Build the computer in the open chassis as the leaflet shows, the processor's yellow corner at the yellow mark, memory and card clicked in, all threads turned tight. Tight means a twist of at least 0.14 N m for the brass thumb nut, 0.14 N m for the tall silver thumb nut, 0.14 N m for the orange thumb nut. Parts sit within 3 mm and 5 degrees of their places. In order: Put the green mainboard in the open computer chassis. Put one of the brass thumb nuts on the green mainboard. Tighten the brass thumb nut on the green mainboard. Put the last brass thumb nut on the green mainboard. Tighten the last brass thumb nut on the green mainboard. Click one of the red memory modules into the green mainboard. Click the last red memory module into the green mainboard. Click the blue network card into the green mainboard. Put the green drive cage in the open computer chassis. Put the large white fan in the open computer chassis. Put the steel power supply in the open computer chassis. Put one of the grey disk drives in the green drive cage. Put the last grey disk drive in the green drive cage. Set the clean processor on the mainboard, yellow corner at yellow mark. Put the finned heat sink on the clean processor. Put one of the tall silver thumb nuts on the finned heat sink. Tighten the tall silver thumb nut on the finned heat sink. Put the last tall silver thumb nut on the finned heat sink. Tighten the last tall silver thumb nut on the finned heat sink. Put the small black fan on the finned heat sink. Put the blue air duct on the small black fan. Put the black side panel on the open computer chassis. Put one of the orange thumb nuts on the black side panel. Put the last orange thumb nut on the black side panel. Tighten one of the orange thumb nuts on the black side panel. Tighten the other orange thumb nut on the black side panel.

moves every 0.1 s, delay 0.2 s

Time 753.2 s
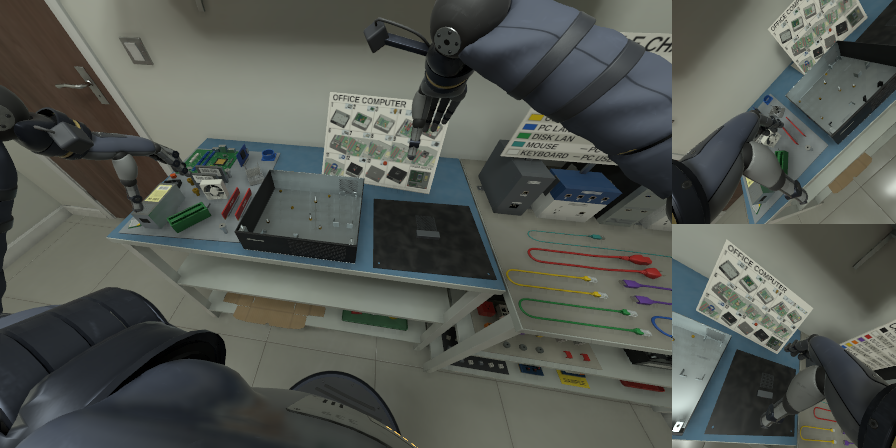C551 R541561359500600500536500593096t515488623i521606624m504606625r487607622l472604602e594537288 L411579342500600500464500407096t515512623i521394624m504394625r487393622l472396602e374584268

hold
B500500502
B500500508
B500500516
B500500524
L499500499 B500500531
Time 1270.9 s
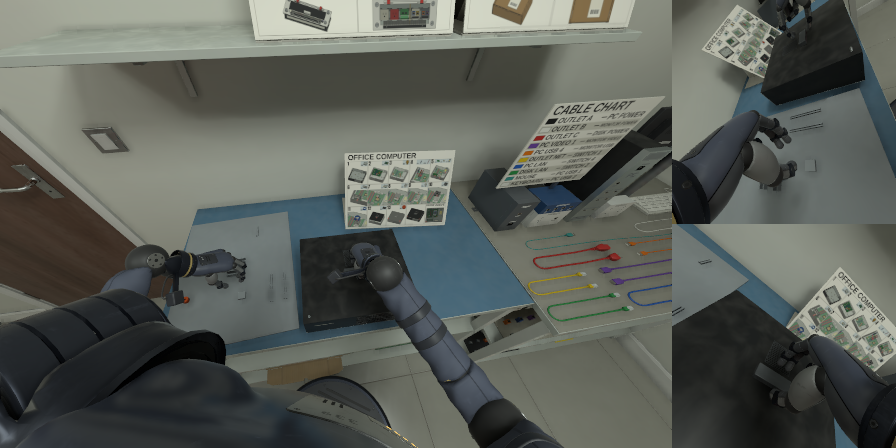C551 R518651337497600509486491599037t515521624i523573626m506572625r490541563l479539556e571630248 L419656329501600500421501439030t515475624i524430626m506431625r490460566l479461559e392610239

R546476491499505499500e540488499 L452514521500495501500
R549478489499506499500l501500502e534490492 L451515521500495501500
R549478487499506500500 L451515521501494500500
R548478485498506500500 L451515521501494500500
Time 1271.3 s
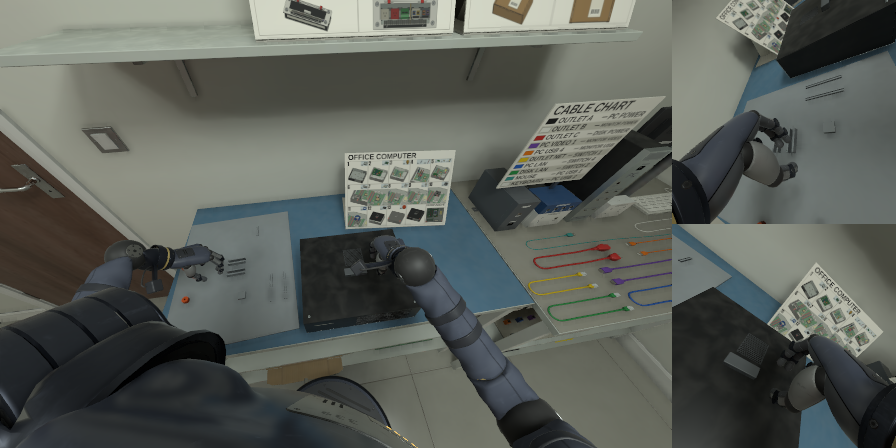C551 R535640334499600508492492599036t515521624i524572625m506572625r490540566l478539558e586625247 L397663338500600500426500433031t515476625i524430626m506430625r490460566l479461560e389609248

R548479484498506500500 L452514520500495501500
R548479483499506500500 L457514518500496501500
R548479482499505500500 L464513516500496501500
R547479480498505499500 L474509511500497501500
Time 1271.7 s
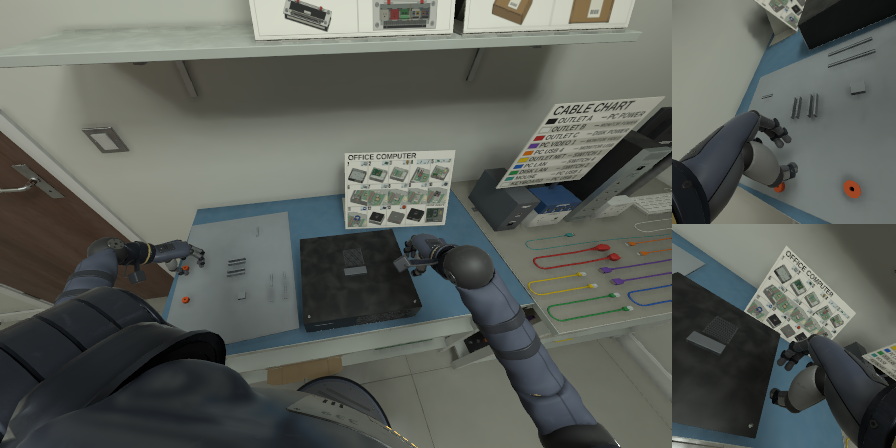C551 R557631327499600507501493600036t515521624i524572625m506572625r490540566l479539559e598621240 L376669347501600500432501427031t515476625i524430626m506430625r490460566l479461560e387608262

R546478478498506499500 L484506507500498501500
R545478476499506500500 L493503502
R545478476499506500500 L498500500
R544478475498506500500
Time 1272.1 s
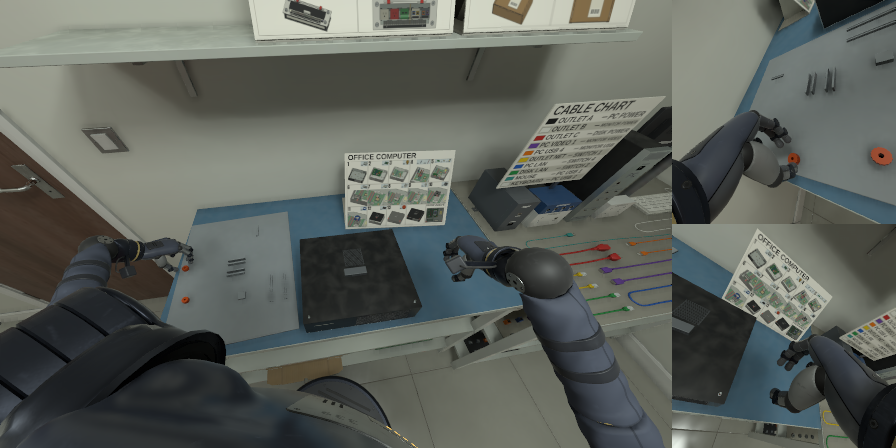C551 R577621318500600505510495599036t515521624i524572625m506572625r490540566l479539559e610615230 L366673351501600500435501424031t515476625i524430626m506430625r490460566l479461560e387606270

R543478474498506500500 L500500500
R542478472499506500500
R541478471499506500500
R541478470498506500500
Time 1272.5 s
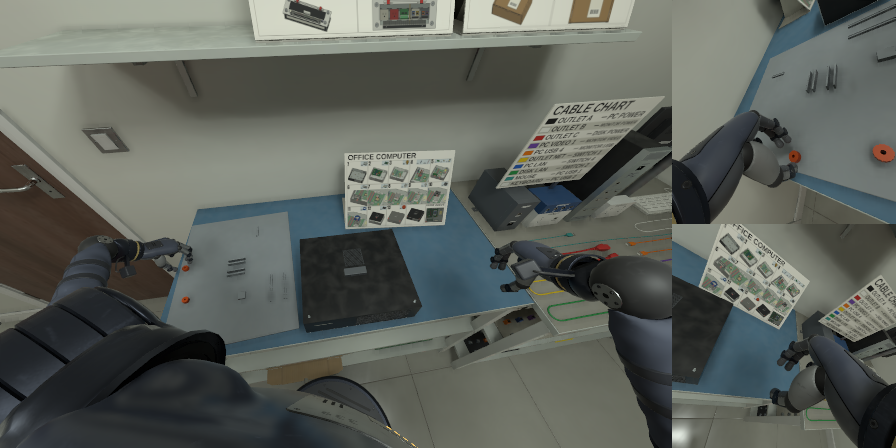C551 R596611307500600504519497598036t515521624i524572625m506572625r490540566l479539559e619607218 L366673351500600500435500424031t515476625i524430626m506430625r490460566l479461560e387606270

R540478469498506500500
R539477468498506500500
R537477468499506500500
R532479470499506500500
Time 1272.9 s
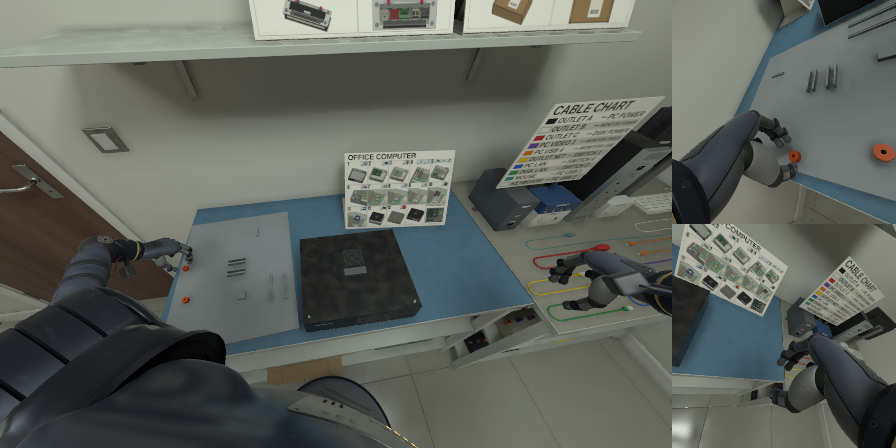C551 R613602294500600502527498596036t515521624i524572625m506572625r490540566l479539559e624598204 L366673351500600500435500424031t515476625i524430626m506430625r490460566l479461560e387606270

R527482474498505500500
R520487482499503500500
R513493489499502500500
R506497494
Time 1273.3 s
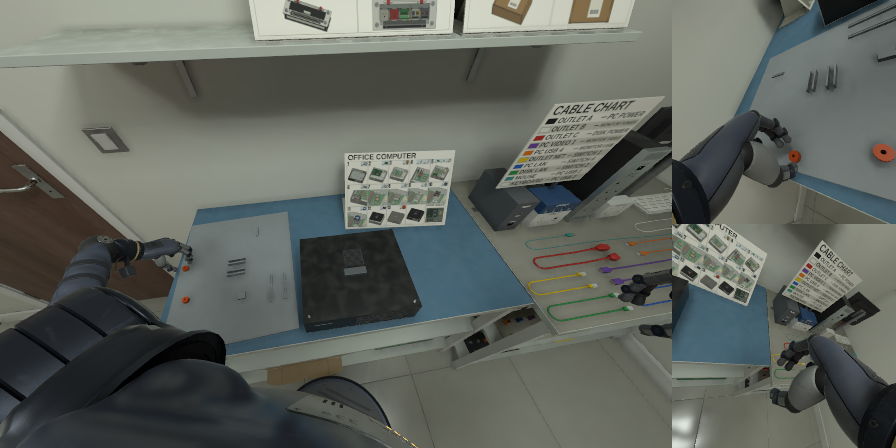C551 R627593282500600501535499594036t515521624i524572625m506572625r490540566l479539559e624596198 L366673351500600500435501424031t515476625i524430626m506430625r490460566l479461560e387606270

hold
hold
hold
hold
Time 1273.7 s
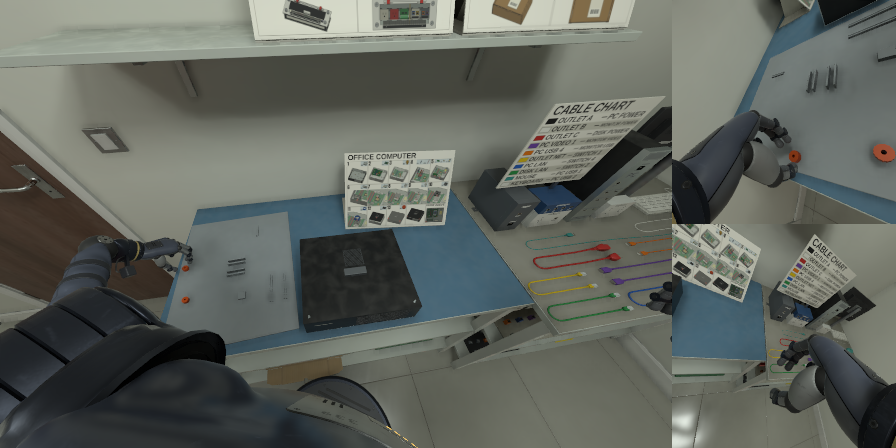C551 R629592280500600500536500593036t515521624i524572625m506572625r490540566l479539559e624596197 L366673351500600500435500424031t515476625i524430626m506430625r490460566l479461560e387606270

hold
R500500501
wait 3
L500502500
L500505501
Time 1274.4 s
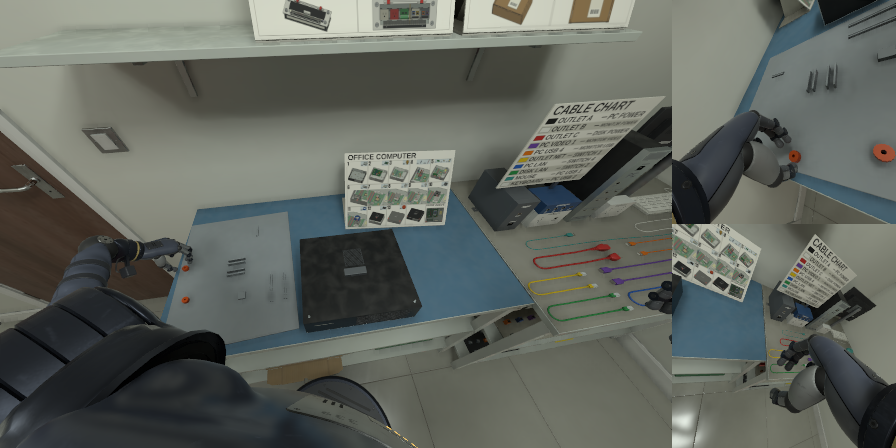C551 R629592280500600500536500593036t515521624i524572625m506572625r490540566l479539559e624596197 L366673351500600500435500424031t515476625i524430626m506430625r490460566l479461560e387606270

L500510501
L500513500
L500512500
L500508500
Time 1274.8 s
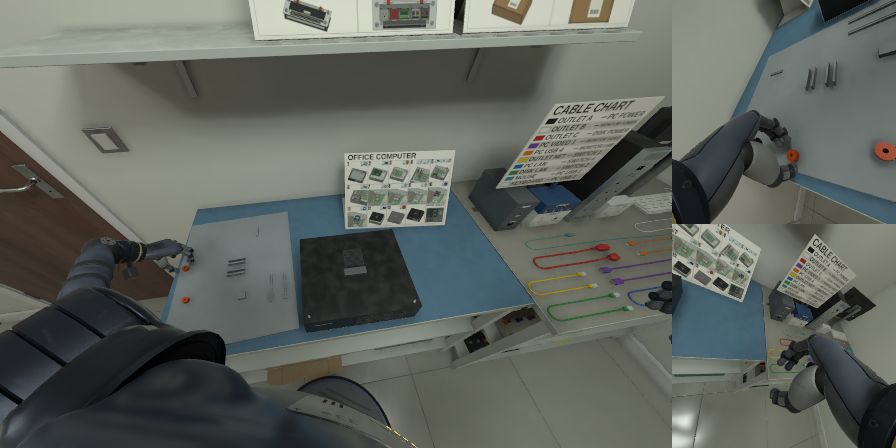C551 R629592280500600500536500593036t515521624i524572625m506572625r490540566l479539559e624596197 L366677351500600500435500424031t515476625i524430626m506430625r490460566l479461560e388607272

L500504500
hold
hold
Lt500495500i500505500m500504500
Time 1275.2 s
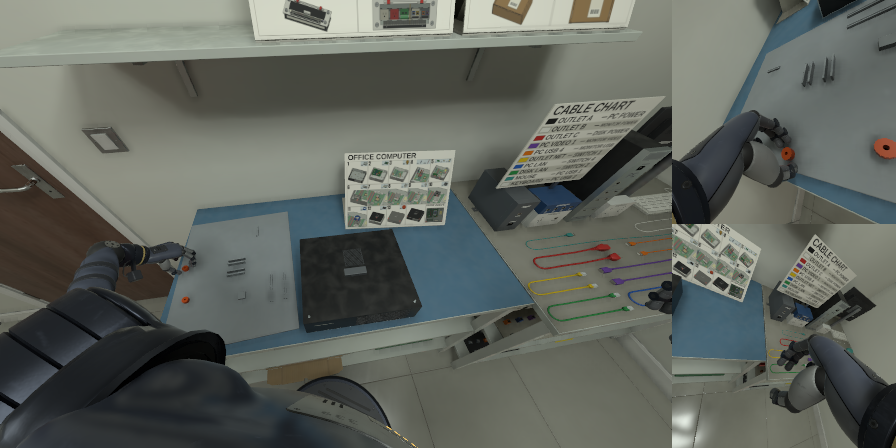C551 R629592280500600500536500593036t515521624i524572625m506572625r490540566l479539559e624596197 L366679351500600500435500424031t515476625i524430626m506430625r490460566l479461560e389608273

Li500506500m500510500
Lt500495500i500506500m500504500
Lt500495500i500506500m500505500
Lt500496500
Lt500497499i500503499
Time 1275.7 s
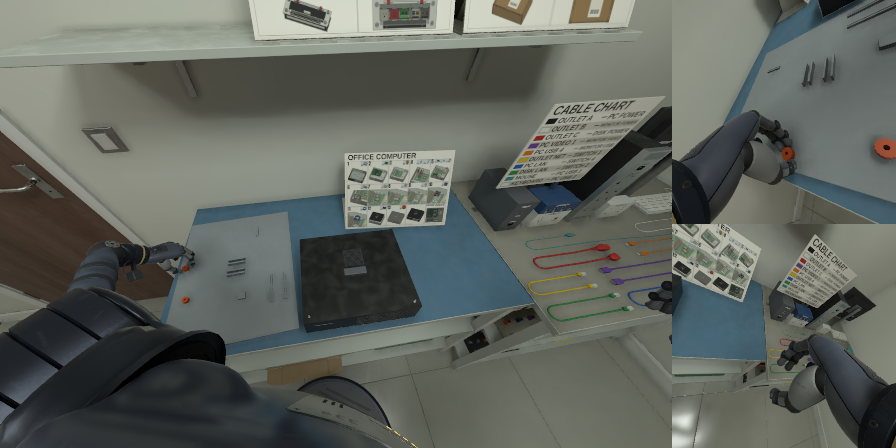C551 R629592280500600500536500593036t515521624i524572625m506572625r490540566l479539559e624596197 L366679351500600500435500424019t515470625i524437626m506437625r490460566l479461560e389608273

Lt501486495i499508497m499507497r500499498l500500498
Lt502477491i498511496m499511495r501500497
L500498500t502481493i498509497m499510496l501500497
L501495500t502480492i498511496m500511495r500500497
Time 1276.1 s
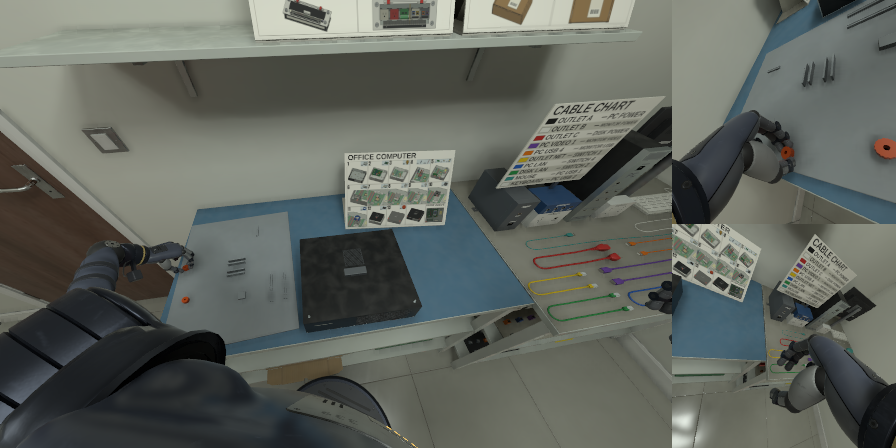C551 R629592280500600500536500593036t515521624i524572625m506572625r490540566l479539559e624596197 L366679351500600500435500424011t515466623i524441625m506439625r490460564l479460558e389608273

L505490501t502480493r500500497l501499498
L510486503t502481493r500500497l500500498
L520484507500501500500t501487496i498508498m500507497r500500497l500500498
L531483510t502489496i498506498r500500497l500500498
